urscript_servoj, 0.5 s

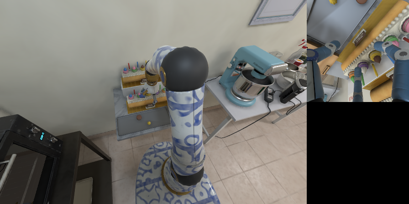R joints -13 17 -12 112 6 43 -12, 503 23 153, 14 2 -99, 98 16 14, 75, tips 0 -48 147, 38 23 147, -39 22 147. Torso joints 525. Base. Head -14 51. Camera 14 132 723, 61 -16 -78, -25 -97 0
servoj([-0.2274, 0.3006, -0.2098, 1.9537, 0.1066, 0.7538, -0.2045])
rq_move(120)
set_thumb([0.000, -0.048, 0.147])
set_index([0.038, 0.023, 0.147])
set_middle([-0.039, 0.022, 0.147])
set_torso([0.525])
set_base([0.000, 0.000, 0.0000])
set_head([-0.2506, 0.8922])

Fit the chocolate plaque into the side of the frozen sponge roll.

servoj([-0.1865, 0.1558, -0.1643, 1.9615, 0.0608, 0.9400, -0.5033])
rq_move(3)
set_thumb([0.000, -0.079, 0.147])
set_index([0.071, 0.040, 0.146])
set_middle([-0.071, 0.040, 0.146])
set_head([-0.2476, 0.8909])
